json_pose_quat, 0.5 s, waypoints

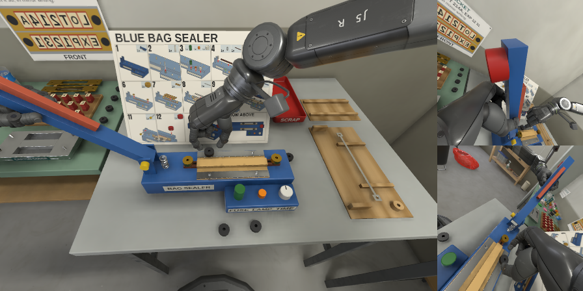R 445 -8 113, -1 0 -100, -9 100 0, 18, tips 15 24 124, 15 70 126, 6 43 74, -10 40 66, -22 39 60. L 433 269 242, -3 -99 -17, -100 3 0, 16, tips 15 -25 124, 15 -66 126, 6 -45 62, -10 -43 55, -22 -41 51. Base. Head -4 40. Camera 167 -4 446, 63 -6 -77, -7 -100 1
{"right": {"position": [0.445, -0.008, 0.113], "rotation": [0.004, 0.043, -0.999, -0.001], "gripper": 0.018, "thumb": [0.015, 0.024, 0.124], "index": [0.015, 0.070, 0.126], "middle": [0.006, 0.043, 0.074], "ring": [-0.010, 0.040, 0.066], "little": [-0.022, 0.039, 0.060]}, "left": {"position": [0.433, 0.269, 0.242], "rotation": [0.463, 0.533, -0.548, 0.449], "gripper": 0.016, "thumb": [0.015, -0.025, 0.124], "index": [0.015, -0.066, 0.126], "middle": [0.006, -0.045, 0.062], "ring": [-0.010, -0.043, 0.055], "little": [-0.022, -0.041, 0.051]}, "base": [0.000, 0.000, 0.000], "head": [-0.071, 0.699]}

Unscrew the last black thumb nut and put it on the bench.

{"right": {"position": [0.454, -0.006, 0.102], "rotation": [0.000, -0.135, -0.991, -0.001], "gripper": 0.017, "index": [0.015, 0.069, 0.126], "little": [-0.021, 0.039, 0.060]}, "left": {"position": [0.432, 0.269, 0.243], "rotation": [0.463, 0.533, -0.548, 0.448], "gripper": 0.001, "thumb": [0.018, -0.040, 0.120], "index": [0.017, -0.051, 0.122], "little": [-0.021, -0.041, 0.051]}}
